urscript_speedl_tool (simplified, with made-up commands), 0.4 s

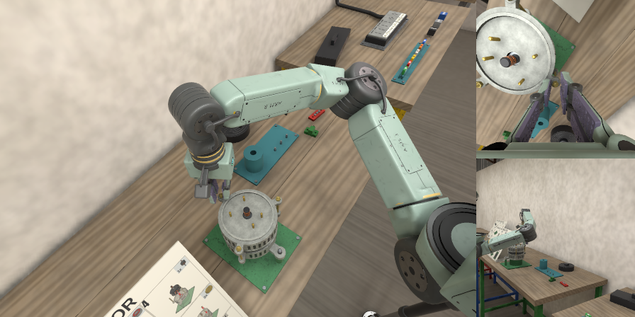R -93 514 300, -1 100 0, -99 -1 12, 16. Base. Camera 700, -8 79 60, 100 10 0

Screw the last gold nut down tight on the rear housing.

speedl(in_tool([0.000, -0.001, 0.004, 0.00, 0.01, -1.12]), a=5)
rq_move(220)
set_base([0.000, 0.000, 0.000])
